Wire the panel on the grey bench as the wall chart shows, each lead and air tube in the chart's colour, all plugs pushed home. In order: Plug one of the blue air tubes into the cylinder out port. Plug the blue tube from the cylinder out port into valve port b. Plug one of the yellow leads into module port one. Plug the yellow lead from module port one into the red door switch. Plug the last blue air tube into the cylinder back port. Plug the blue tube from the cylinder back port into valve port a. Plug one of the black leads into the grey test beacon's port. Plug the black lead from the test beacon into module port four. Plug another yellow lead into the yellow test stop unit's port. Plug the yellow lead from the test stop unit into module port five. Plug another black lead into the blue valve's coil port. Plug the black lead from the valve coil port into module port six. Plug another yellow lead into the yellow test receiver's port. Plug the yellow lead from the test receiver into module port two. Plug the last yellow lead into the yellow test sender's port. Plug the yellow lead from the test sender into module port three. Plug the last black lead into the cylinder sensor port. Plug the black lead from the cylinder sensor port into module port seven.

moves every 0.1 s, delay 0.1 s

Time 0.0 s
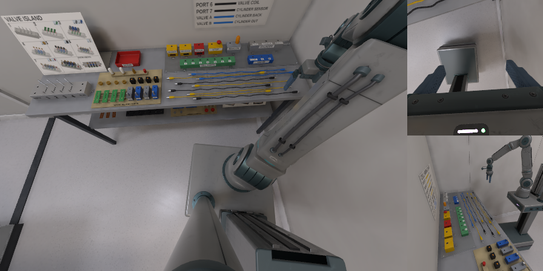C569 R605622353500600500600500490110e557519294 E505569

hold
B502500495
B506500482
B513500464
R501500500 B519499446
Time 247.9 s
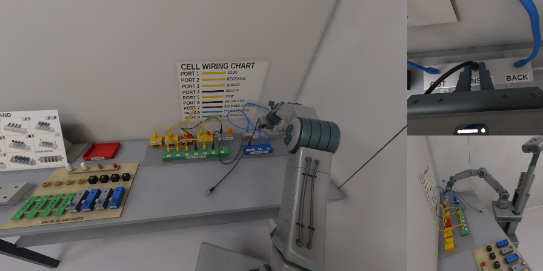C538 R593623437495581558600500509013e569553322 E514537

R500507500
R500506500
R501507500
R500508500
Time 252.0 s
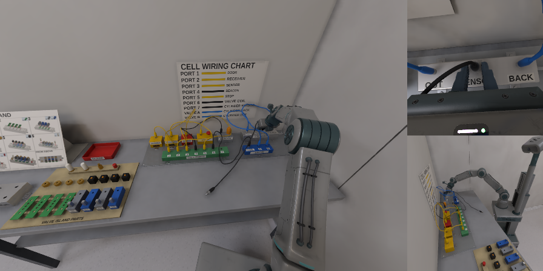C538 R593627437494581559600500509022e570554322 E514537

R501477483499501500500
R502469477497501501500
R503460471495503502500
R504456468492504503500
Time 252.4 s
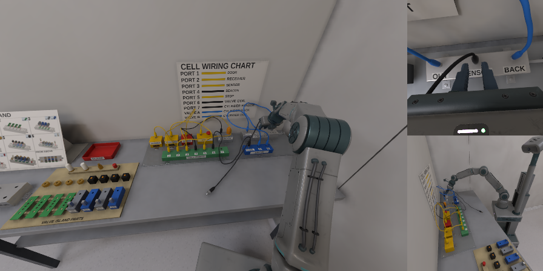C538 R593618431495582558600501509022e568548317 E514537

R502453468489506505500
R502452469487507506500
R502452472485508506500
R502450474485508507500
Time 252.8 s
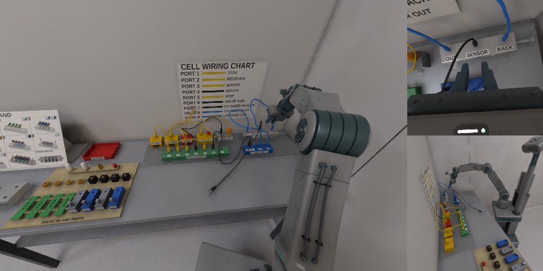C538 R595600418493588547600507500022e565542309 E514537

R502449478485508507500
R500450479485508507500
R494458477485508507500
R487468473485508507500
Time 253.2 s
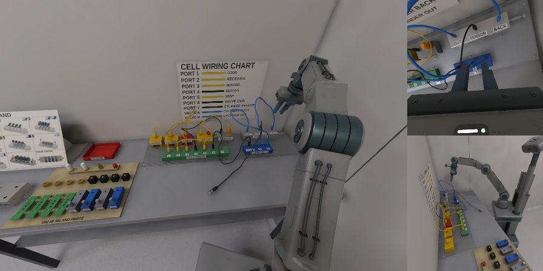C538 R595579408489595529598515487022e567545314 E514537

R478481467485508507500
R470493463485508507500
R464505462485508507500
R463515464485508507500
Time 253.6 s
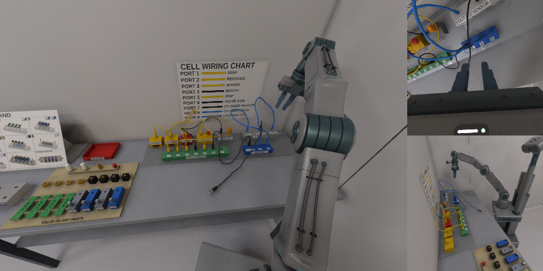C538 R587570396482598511594520472022e566545314 E514537

R463525469485508507500
R463530471485507507500
R464533473485507507500
R464535474485508507500
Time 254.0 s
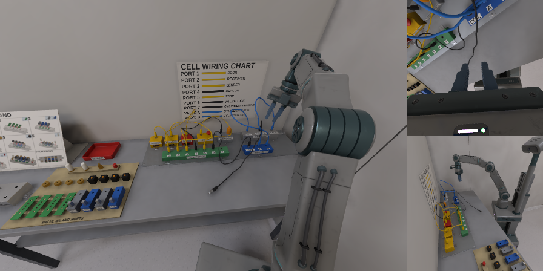C538 R572579382473596493588521457022e559537305 E514537

R464536475486508506500
R464536475486508506500
R464535475486508507500
R464535475486508507500
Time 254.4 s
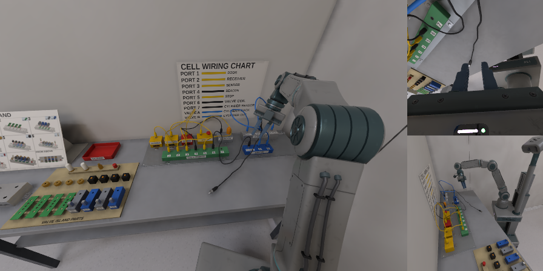C538 R557594371463590477580519443022e555534300 E514537

R464534474486508507500
R463533473485508507500
R463532473485508506500
R461531473486508506500
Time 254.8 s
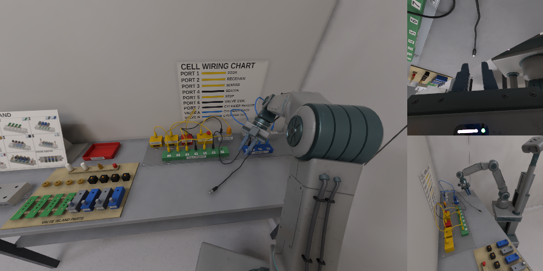C538 R542608361451580465571513431022e552533300 E514537

R461531474486508506500
R465531475487508507500
R471530480488506506500
R479527485491505505500e495508514
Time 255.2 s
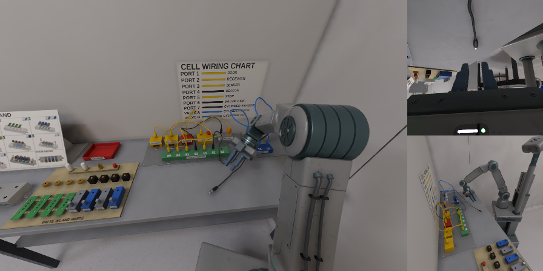C538 R526621350440567456562504422022e550535302 E514537

R488521491494503503500
R494514496497502502500
R498507499
hold
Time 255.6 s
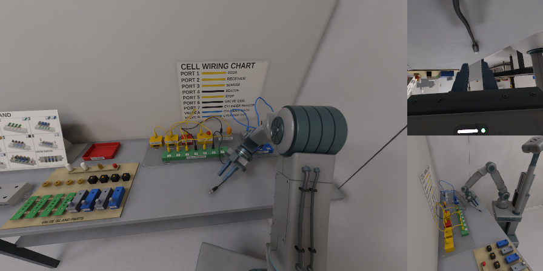C538 R520630345434559453558499418022e549537307 E514537

hold
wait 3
R501500500
hold
hold
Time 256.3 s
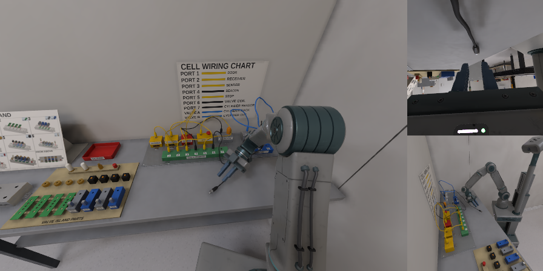C538 R520631345434559453558500418022e549538307 E514537

hold
R494505495500499500500
R487510489500498500500
R481516484500497501500
R480520482500497501500
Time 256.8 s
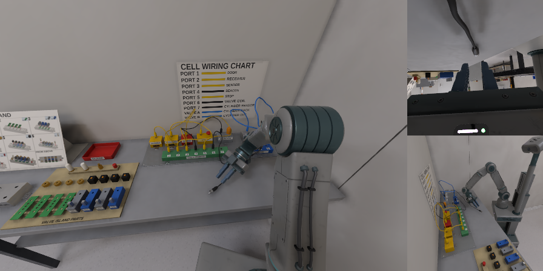C538 R517633343435559452559500419022e548538307 E514537

R485520487500497500500
R493517494
R499512499
R500508500
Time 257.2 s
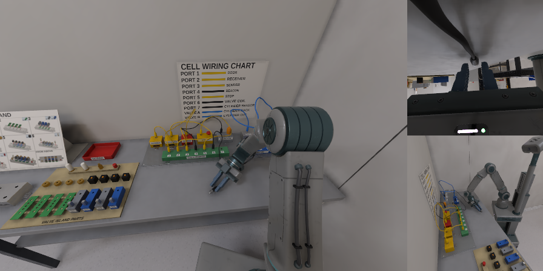C538 R512640338436559450562500421022e546539310 E514537

hold
hold
R500501500500500500478
hold
